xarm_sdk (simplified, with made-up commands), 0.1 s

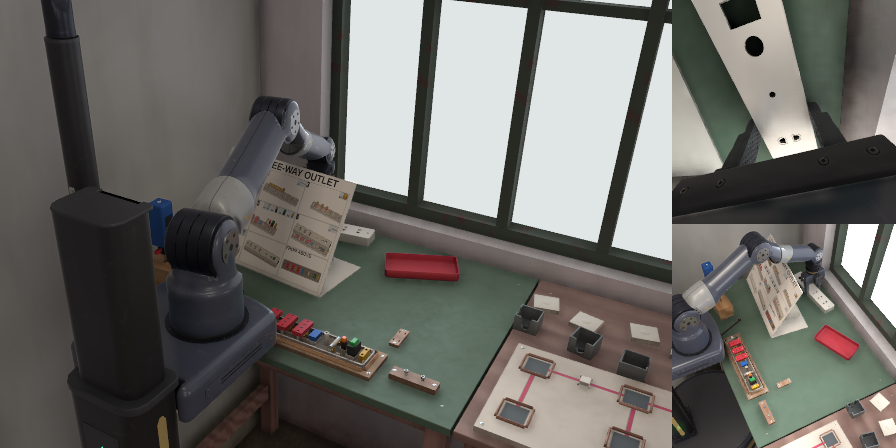R 685 95 23, 1 -9 -100, 99 13 0, 57. Base. Camera -794 -747 882, 78 43 -45, 49 -87 3
arm.set_servo_cartesian([685.2, 95.4, 22.7, -179.9, 5.1, 97.5])
arm.set_gripper_position(442)
base.move(0.0, 0.0, 0.0)

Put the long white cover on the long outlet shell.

arm.set_servo_cartesian([684.7, 95.6, 26.3, -179.9, 5.1, 97.5])
arm.set_gripper_position(412)
base.move(-0.1, 0.0, 0.0)
